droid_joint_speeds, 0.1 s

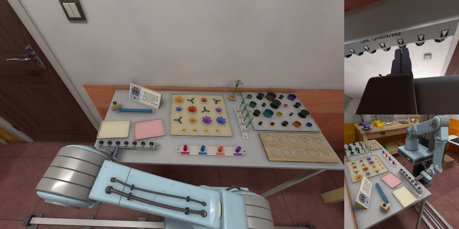R joints -83 60 -4 110 -122 90 -36, 333 452 51, 98 -3 -17, 3 100 0, 2. Torso joints 496. Base. Camera 16 186 698, 63 1 -77, 2 -100 0

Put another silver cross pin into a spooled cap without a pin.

[0.00, 0.00, 0.00, 0.00, 0.00, 0.00, 0.00, 1.00, 0.000, 0.000, 0.000, 0.00]
